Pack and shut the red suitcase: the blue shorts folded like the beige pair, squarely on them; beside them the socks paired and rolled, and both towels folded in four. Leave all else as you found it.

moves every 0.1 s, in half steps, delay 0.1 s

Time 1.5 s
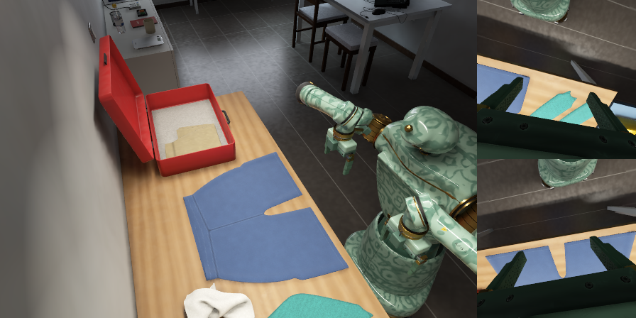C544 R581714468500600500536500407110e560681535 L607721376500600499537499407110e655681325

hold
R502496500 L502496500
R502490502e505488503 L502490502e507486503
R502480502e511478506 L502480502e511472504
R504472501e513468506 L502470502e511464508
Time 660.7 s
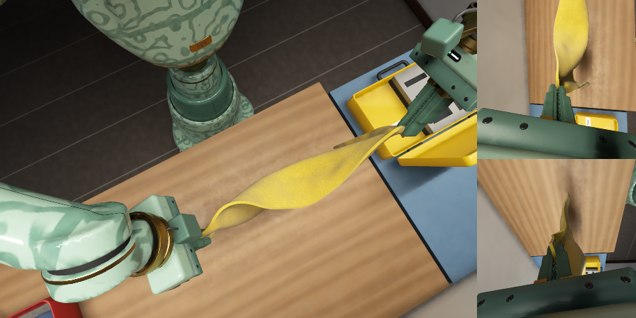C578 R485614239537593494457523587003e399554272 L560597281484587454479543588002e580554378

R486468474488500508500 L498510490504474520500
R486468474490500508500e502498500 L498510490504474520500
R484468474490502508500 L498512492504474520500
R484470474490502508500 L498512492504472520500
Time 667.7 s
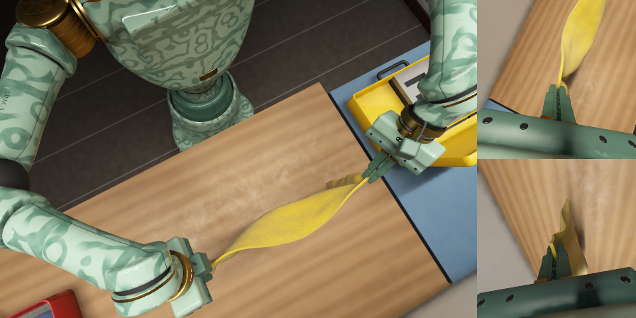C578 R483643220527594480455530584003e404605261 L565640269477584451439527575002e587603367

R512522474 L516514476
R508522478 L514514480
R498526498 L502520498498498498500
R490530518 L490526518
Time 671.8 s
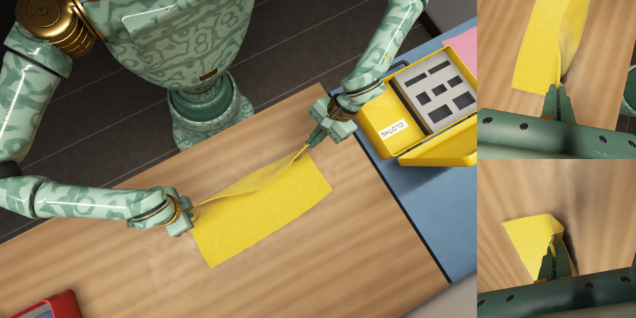C578 R465691249519598494451515586003e385625266 L549686298468587463445515582002e593623384

R508510478506498504500e526498490 L518514478502508500500
R508510478506498504500 L518514480502508500500
R508510478508500504500 L518512478504508500500
R508510478508500504500 L518514476504508500500
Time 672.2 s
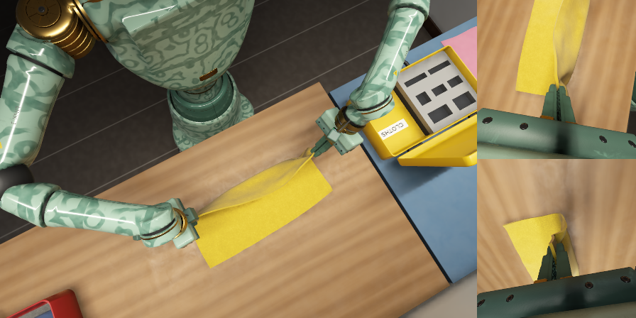C578 R467693244516599499450509586003e390626264 L553689293465588467450512586002e591625379

R510516476506498504500 L516518476502506502500
R512520476506498504500 L516524476502506502500
R514520476506498504500 L518524474504506500500
R514520474506498504500 L518524474504506500500
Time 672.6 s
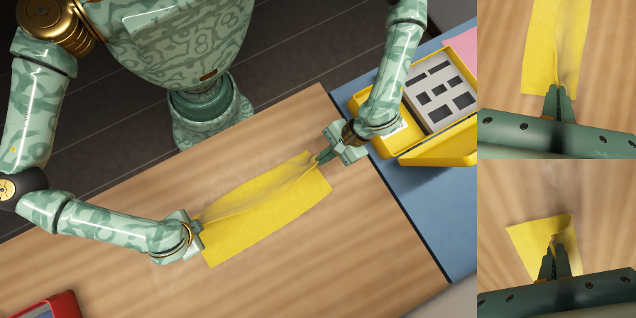C578 R470697238513599505449503586003e397628263 L557693288462588471454510588002e589628373

R512520472506500504500 L516526474502506502500
R512518474506500504500 L516526474502506502500
R514518474506498504500 L518524476502504500500
R514520476506498504500 L518524476502504500500
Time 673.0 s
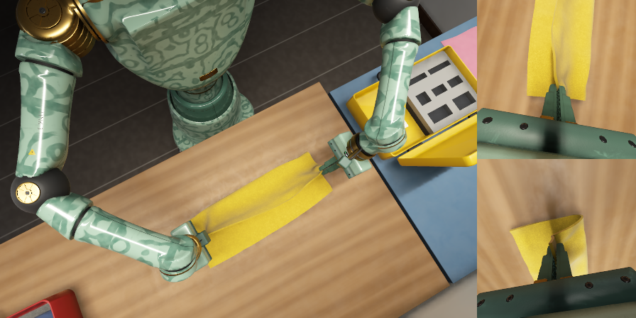C578 R473702232510599510449497586003e406631262 L561699282460588475459507591002e584632365

R512522478506500504500 L514526478502504500500
R510522480504500502500 L510528480504502500500
R510522482504500502500 L510526482504502500500
R510522484 L512526482
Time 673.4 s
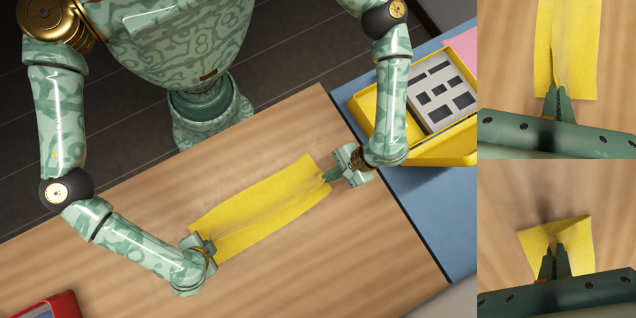C578 R476706227508599515448492585003e416634263 L564705277458588478461504592002e579636358

R510520482502498502500 L512528482502502500500
R510520480504498502500 L510528482502502502500
R510522482504500504500 L512526482
R510522484502500504500 L510526484502500500500
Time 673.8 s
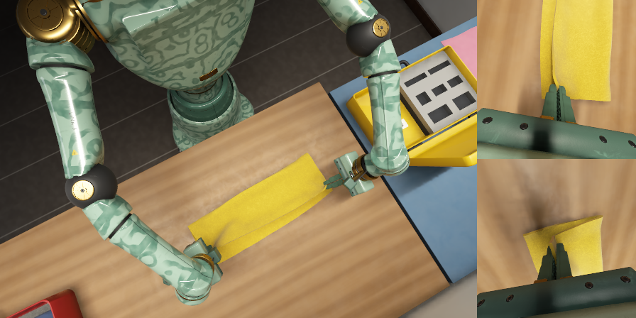C578 R478711223506598518448488584003e427637265 L566711273457588480462502593002e570640350

R506512490 L504516492
L500506498502502498500
hold
hold
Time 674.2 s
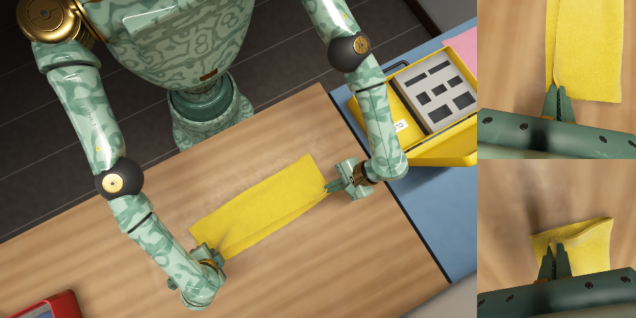C578 R479714221505598519448486584003e437639268 L568715271456588481463501593002e560642341

hold
L500498502
L500498500
R500500496496500498500 L504500496496496498500
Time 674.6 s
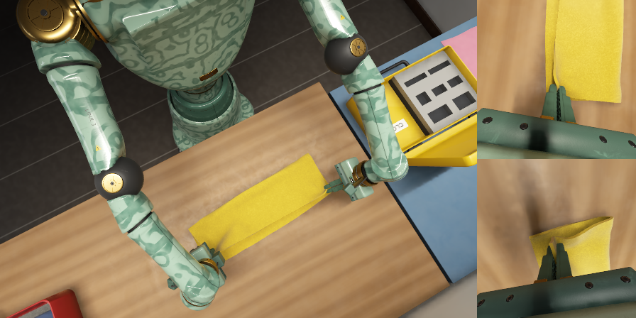C578 R479714221505598519448486584003e437639268 L568714271456588482463501593002e559641341

R500502494492502494500 L504500494492494494500
R500502492490502494500 L508502496490494494500
R498502494490502494514 L506502496488494496514
R498504496494500496505 L502502498492496498506
